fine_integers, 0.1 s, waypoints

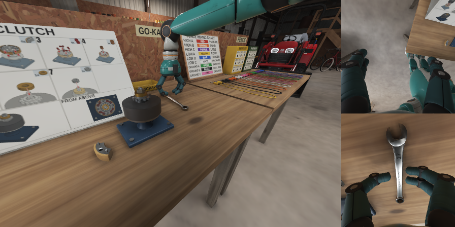R 517 -423 27, 0 -1 -100, -28 -96 1, 28, tips 0 -23 130, 12 22 131, -12 22 131. L 445 356 426, 0 0 -100, 0 -100 0, 126, tips 0 75 145, 12 -74 147, -12 -74 147. Base. Head -46 30. Camera 171 -65 211, 60 -62 -50, -72 -70 0
51689,-42316,2717,31002,-4401,-11,2819,0,-2307,12967,1152,2223,13060,-1151,2222,13061,44516,35566,42560,31372,6,38,12610,0,7514,14544,1151,-7408,14653,-1151,-7408,14653,0,0,0,-8007,5187

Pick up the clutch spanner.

51291,-42557,1411,31056,-4234,-12,2915,0,-2319,12959,1151,2235,13067,-1151,2234,13068,44516,35533,42558,31397,24,23,12610,0,7514,14544,1152,-7408,14653,-1151,-7408,14653,13,32,-6,-7928,5153
